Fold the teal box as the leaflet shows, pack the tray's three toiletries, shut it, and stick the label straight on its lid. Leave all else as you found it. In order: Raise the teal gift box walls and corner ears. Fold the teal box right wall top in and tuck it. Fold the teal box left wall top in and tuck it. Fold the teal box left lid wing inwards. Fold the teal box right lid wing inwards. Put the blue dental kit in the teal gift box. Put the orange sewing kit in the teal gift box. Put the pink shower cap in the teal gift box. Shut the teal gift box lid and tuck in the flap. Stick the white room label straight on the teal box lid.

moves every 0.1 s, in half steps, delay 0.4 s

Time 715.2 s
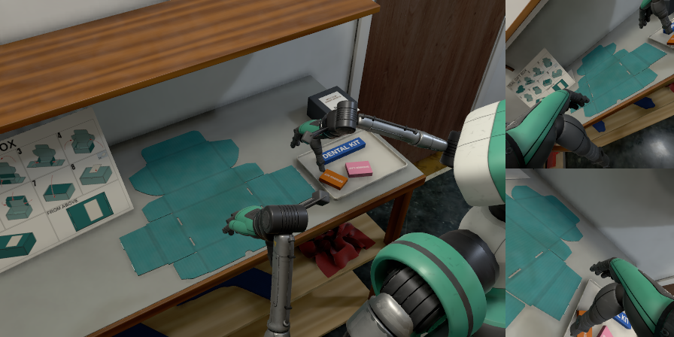C545 R538747514500600500443500582096t515488623i521606624m504606625r487607622l472604602e633728496 L504727422500600499557499418096t515512623i521394624m504394625r487393622l472396602e518743349

hold
B500502500
B499508499
B499516498
B498524496
B498532495
R496500497 B497539494
B497545494
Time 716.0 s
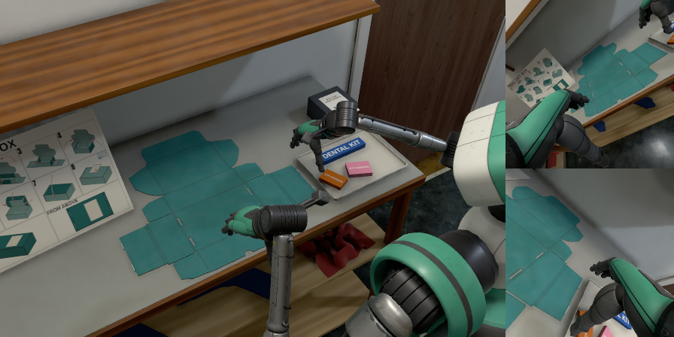C545 R537747514500600500443500582096t515488623i521606624m504606625r487607622l472604602e632728495 L503726422500600499557499418096t515512623i521394624m504394625r487393622l472396602e517743349

B496549493
B496553493
B496556492
B496558492
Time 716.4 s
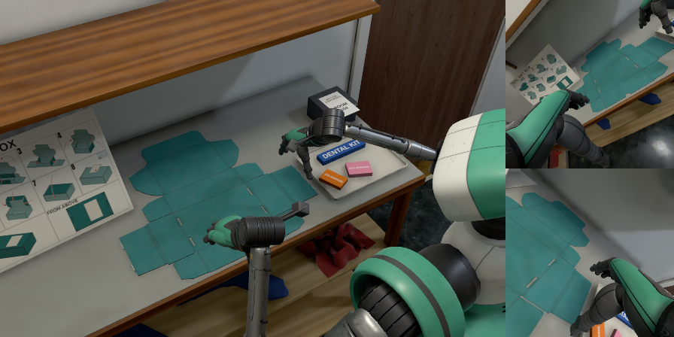C545 R528747506500600500444500583096t515488623i521606624m504606625r487607622l472604602e624728487 L492726414500600499556499417096t515512623i521394624m504394625r487393622l472396602e507743342

B496559491
B496558492
B496556492
B496553493
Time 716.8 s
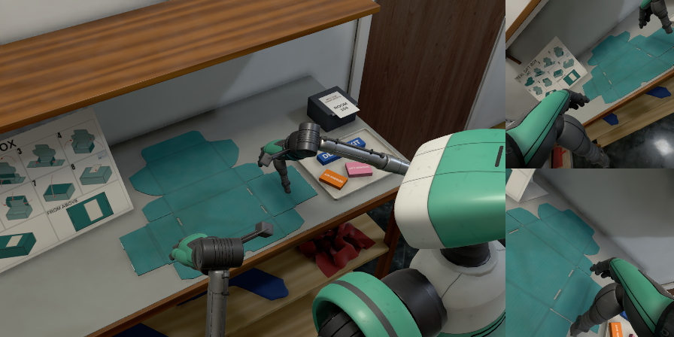C545 R513747494500600500446500584096t515488623i521606624m504606625r487607622l472604602e609728473 L475727403500600499554499416096t515512623i521394624m504394625r487393622l472396602e489743331

L503498501 B496549493
B497544494
B497538494
B498531496
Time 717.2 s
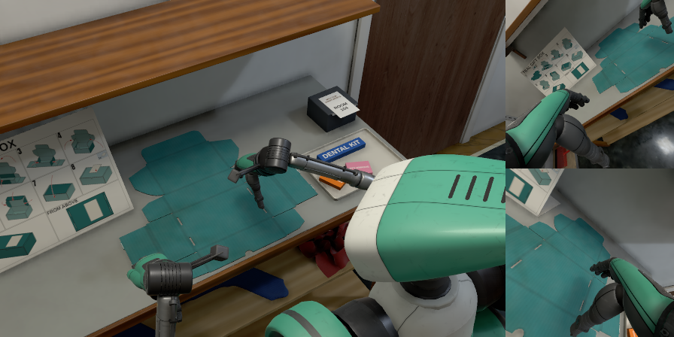C545 R496747481500600500448500585096t515488623i521606624m504606625r487607622l472604602e592728459 L457727391500600499552499415096t515512623i521394624m504394625r487393622l472396602e469743319

B498523497
B499515498
B499507498
hold
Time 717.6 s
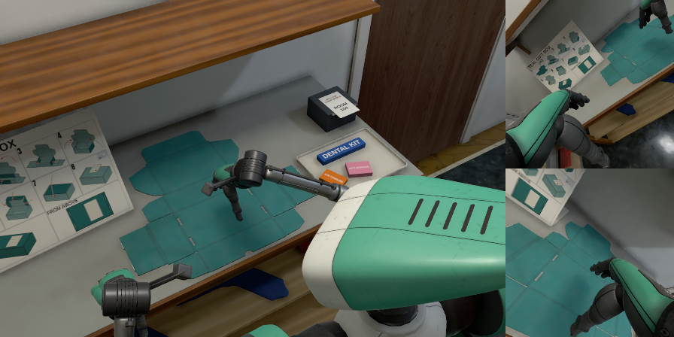C545 R484747472500600500450500586096t515488623i521606624m504606625r487607622l472604602e578728447 L443727383500600499551499414096t515512623i521394624m504394625r487393622l472396602e453743310

hold
hold
hold
hold
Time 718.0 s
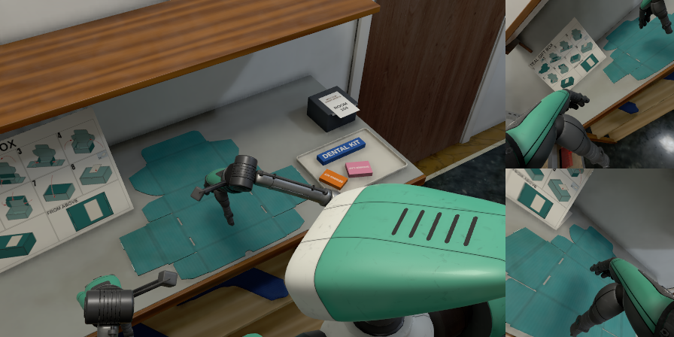C545 R480747469500600500450500587096t515488623i521606624m504606625r487607622l472604602e573728443 L438727380500600499550499413096t515512623i521394624m504394625r487393622l472396602e447743307

hold
hold
E499500
E486507
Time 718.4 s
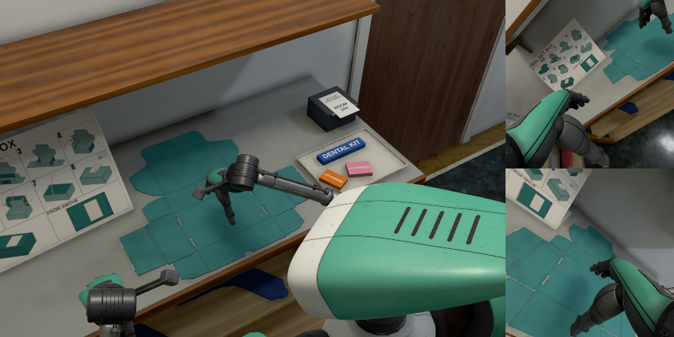C545 R481747470500600500450500587096t515488623i521606624m504606625r487607622l472604602e574728443 L439727381500600499550499413096t515512623i521394624m504394625r487393622l472396602e447743307

E458521
E426537
E402549
E399550
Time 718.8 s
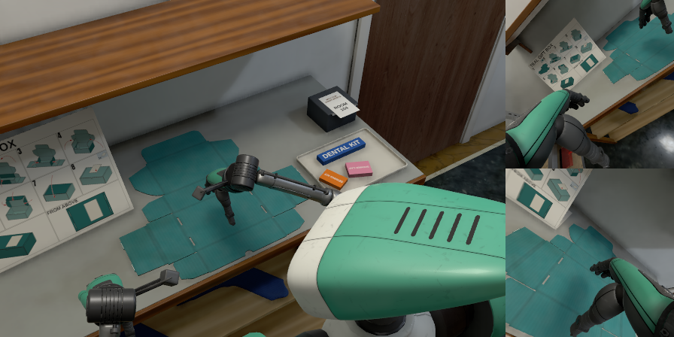C545 R481747470500600500450500587096t515488623i521606624m504606625r487607622l472604602e574728443 L439727381500600499550499413096t515512623i521394624m504394625r487393622l472396602e447743307

E418541
hold
hold
hold
